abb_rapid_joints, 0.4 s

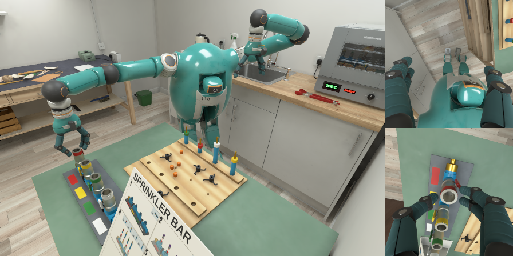R joints 57 88 -35 46 87 -97 -154, 409 -702 139, 0 0 -100, -60 80 0, 38, tips 0 -28 146, 12 27 147, -12 27 147. L joints 122 61 -63 114 -55 102 -3, 325 97 330, 0 0 -100, 0 -100 0, 126, tips 0 75 145, 12 -74 147, -12 -74 147. Torso joints 467. Base. Camera 1146 -512 635, -79 31 -53, 35 94 2
T_ROB_R: MoveAbsJ [57.3,88.3,-34.9,45.6,87.3,-96.9,-154.3], vmax, fine, tool0;
T_ROB_R: g_MoveTo 38.3;
T_ROB_R: Set_thumb [0.0,-28.5,145.8];
T_ROB_R: Set_index [11.5,27.0,146.7];
T_ROB_R: Set_middle [-11.5,26.8,146.7];
T_ROB_L: MoveAbsJ [122.1,60.7,-63.2,114.2,-55.1,101.6,-2.7], vmax, fine, tool0;
T_ROB_L: g_MoveTo 126.1;
T_ROB_L: Set_thumb [0.0,75.1,145.4];
T_ROB_L: Set_index [11.5,-74.0,146.6];
T_ROB_L: Set_middle [-11.5,-74.0,146.6];
Set_torso [466.7];
Set_base [0.0,0.0,0.0];

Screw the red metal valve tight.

T_ROB_R: MoveAbsJ [57.1,88.1,-34.9,45.7,87.3,-96.7,-154.0], vmax, fine, tool0;
T_ROB_R: g_MoveTo 22.7;
T_ROB_R: Set_thumb [0.0,-19.4,145.8];
T_ROB_R: Set_index [11.5,19.0,146.7];
T_ROB_R: Set_middle [-11.5,18.7,146.7];
